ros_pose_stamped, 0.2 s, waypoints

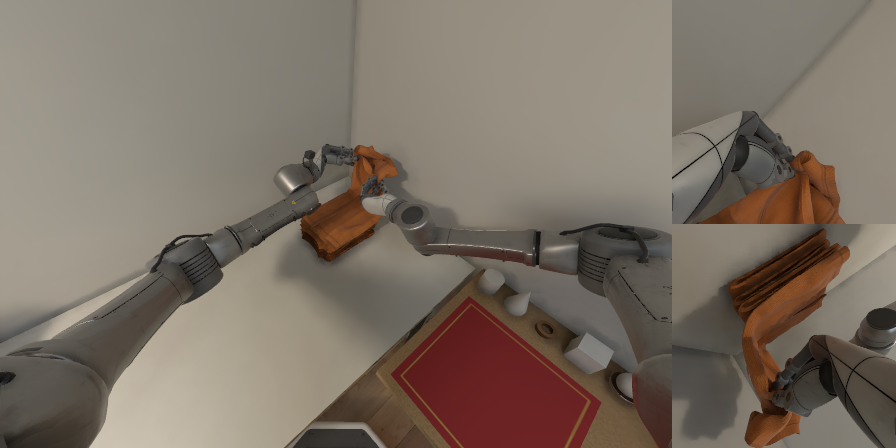R 769 -127 182, 99 -14 3, 14 89 -42, 0, tips 17 40 135, 26 54 135, 7 56 136, -11 50 130. L 858 -56 224, 20 -97 -17, -98 -19 -6, 0, tips 17 -43 135, 27 -58 136, 6 -57 136, -11 -51 132. Base. Head 0 46. Camera 138 -1 671, 69 0 -72, 0 -100 0
right_pose: {position: {x: 0.7686, y: -0.1269, z: 0.1817}, orientation: {x: -0.102, y: 0.687, z: -0.205, w: 0.689}}
right_gripper: {position: 0.0000}
right_thumb: {thumb_x: 0.0167, thumb_y: 0.0395, thumb_z: 0.1348}
right_index: {index_x: 0.0261, index_y: 0.0539, index_z: 0.1355}
right_middle: {middle_x: 0.0068, middle_y: 0.0560, middle_z: 0.1357}
right_ring: {ring_x: -0.0114, ring_y: 0.0499, ring_z: 0.1304}
left_pose: {position: {x: 0.8578, y: -0.0557, z: 0.2241}, orientation: {x: 0.579, y: -0.502, z: 0.508, w: 0.392}}
left_gripper: {position: 0.0000}
left_thumb: {thumb_x: 0.0173, thumb_y: -0.0435, thumb_z: 0.1347}
left_index: {index_x: 0.0266, index_y: -0.0578, index_z: 0.1365}
left_middle: {middle_x: 0.0058, middle_y: -0.0569, middle_z: 0.1364}
left_ring: {ring_x: -0.0112, ring_y: -0.0510, ring_z: 0.1317}
base: {forward: 0.0000, left: 0.0000, turn_left: 0.000}
head: {pan: 0.001, tilt: 0.805}

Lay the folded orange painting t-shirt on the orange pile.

right_pose: {position: {x: 0.7627, y: -0.1199, z: 0.1814}, orientation: {x: -0.137, y: 0.662, z: -0.222, w: 0.703}}
right_thumb: {thumb_x: 0.0183, thumb_y: 0.0574, thumb_z: 0.1282}
right_index: {index_x: 0.0228, index_y: 0.0432, index_z: 0.1315}
right_middle: {middle_x: 0.0062, middle_y: 0.0500, middle_z: 0.1328}
right_ring: {ring_x: -0.0114, ring_y: 0.0497, ring_z: 0.1303}
left_pose: {position: {x: 0.8505, y: -0.0473, z: 0.2236}, orientation: {x: 0.566, y: -0.498, z: 0.524, w: 0.396}}
left_thumb: {thumb_x: 0.0193, thumb_y: -0.0613, thumb_z: 0.1277}
left_index: {index_x: 0.0230, index_y: -0.0453, index_z: 0.1316}
left_middle: {middle_x: 0.0057, middle_y: -0.0504, middle_z: 0.1332}
base: {forward: 0.0001, left: 0.0000, turn_left: 0.000}
